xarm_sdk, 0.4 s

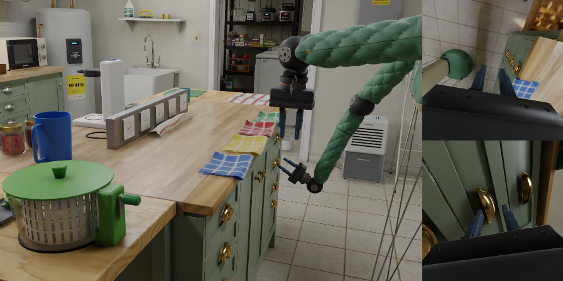R 696 -512 647, 87 3 50, -50 -2 87, 42. L 509 574 1110, 0 0 -100, 100 0 0, 28. Base. Camera 348 1647 1400, 32 -90 -28, -94 -34 2
right.set_servo_cartesian([696.3, -512.1, 646.7, 60.1, -0.1, 91.7])
right.set_gripper_position(323)
left.set_servo_cartesian([509.1, 574.3, 1110.3, -179.9, 0.1, 90.2])
left.set_gripper_position(219)
base.move(0.0, 0.0, 0.0)

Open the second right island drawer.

right.set_servo_cartesian([706.7, -511.9, 656.3, 60.1, -0.1, 91.7])
left.set_servo_cartesian([509.2, 574.5, 1110.2, -179.8, 0.0, 90.2])
